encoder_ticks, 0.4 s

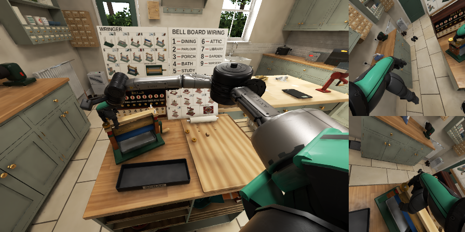R joints 99 28 -99 88 -103 53 -146, 563 2 234, 0 0 -100, 84 54 0, 34, tips 15 15 124, 13 83 125, 6 44 74, -10 40 66, -22 39 59. L joints 7 120 25 104 113 -75 26, 421 337 505, 0 0 -100, -100 0 0, 96, tips 15 12 123, 21 -106 124, 4 -106 125, -13 -107 122, -28 -104 102. Torso joints 357. Base. Head -29 35. Camera 92 -44 570, 70 -40 -59, -49 -87 1
3179,2365,927,3047,877,2651,386,34,15,15,124,13,83,125,6,44,74,-10,40,66,-22,39,59,2131,3419,2330,3233,3336,1199,2339,96,15,12,123,21,-106,124,4,-106,125,-13,-107,122,-28,-104,102,357,0,0,2048,1714,2445

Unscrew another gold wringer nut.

3167,2318,932,2984,888,2644,363,32,15,14,124,16,79,125,6,44,74,-10,40,66,-22,39,60,2129,3420,2331,3235,3336,1201,2342,96,15,12,123,21,-106,124,4,-106,125,-13,-107,122,-28,-104,102,358,0,0,2049,1714,2445
